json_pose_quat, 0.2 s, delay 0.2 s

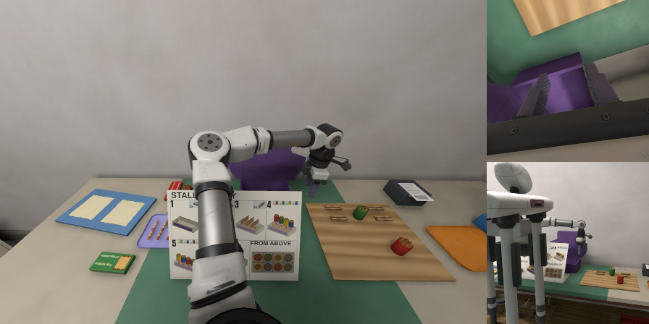R 706 -254 1032, -1 1 -100, -99 11 1, 52. Base. Camera 258 0 1482, 81 0 -58, 0 -100 0
{"arm": {"position": [0.706, -0.254, 1.032], "rotation": [0.000, -0.666, 0.746, 0.006], "gripper": 0.052}, "base": [0.000, 0.000, 0.000]}

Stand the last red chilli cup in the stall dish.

{"arm": {"position": [0.706, -0.359, 1.031], "rotation": [0.001, -0.592, 0.806, 0.003], "gripper": 0.053}}
